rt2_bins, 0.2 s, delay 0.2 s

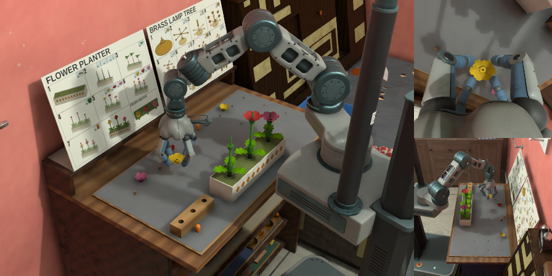R 486 275 74, 0 0 -100, -1 100 0, 52, tips 0 -36 157, 36 0 157, 0 35 157, -36 0 157. Camera -588 1130 1089, 61 -56 -57, -67 -74 1

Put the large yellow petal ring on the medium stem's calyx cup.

0 107 121 155 128 127 108 196 128 128 128 128 128 128 128 128 128 128 128 128
